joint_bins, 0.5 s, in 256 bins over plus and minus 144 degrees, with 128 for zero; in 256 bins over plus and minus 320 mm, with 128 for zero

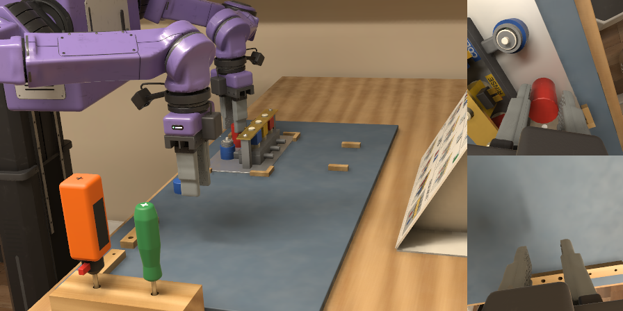R joints 130 83 48 115 -54 -104 66, 430 -391 127, 0 0 -100, -6 -100 0, 35. L joints 64 43 103 128 -67 -121 -5, 354 97 67, 0 0 -100, -79 62 0, 32. Torso joints 741. Base. Camera 807 -1419 558, -27 90 -34, 96 27 -7

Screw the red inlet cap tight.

128 128 128 128 128 128 128 94 121 128 135 129 129 122 78 0 128 128 128 128
